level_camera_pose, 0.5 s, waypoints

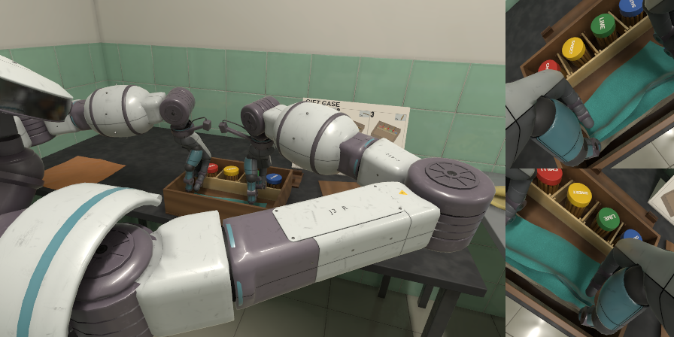R 13 465 782, -8 91 -40, 20 41 89, 8, tips 21 38 153, 23 79 155, 9 54 93. L -173 465 841, -15 91 -37, -35 -40 -85, 8, tips 21 -38 153, 23 -79 155, 9 -54 93. Base. Camera 1334, 1 43 90, 100 -3 0
R503616446492591460520541589008t500500500i500500500m500500500 L457616460485591463465460415008t500500500i500500500m500500500 B500500500

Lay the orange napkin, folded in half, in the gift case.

R505601449495597477522523595008m500500499 L458600464491597479463477410008
